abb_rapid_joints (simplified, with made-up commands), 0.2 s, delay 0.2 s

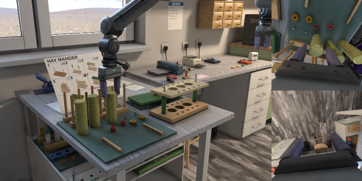R joints 64 73 -85 143 -84 -20 158, 254 -299 1043, 0 0 -100, 0 100 0, 94. L joints 62 69 -101 53 -54 14 90, 376 681 902, 0 0 -100, -19 98 0, 66. Torso joints 575. Base. Camera -559 1207 1253, 78 -55 -30, -58 -82 0
T_ROB_R: MoveAbsJ [64.1,73.4,-84.7,142.7,-83.7,-20.0,157.8], v10, fine, tool0;
T_ROB_R: g_MoveTo 94.0;
T_ROB_L: MoveAbsJ [62.3,69.1,-101.2,52.5,-53.8,13.6,90.0], v10, fine, tool0;
T_ROB_L: g_MoveTo 65.7;
Set_torso [575.0];
Set_base [0.0,0.0,0.0];

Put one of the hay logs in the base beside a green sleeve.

T_ROB_L: g_MoveTo 35.7;
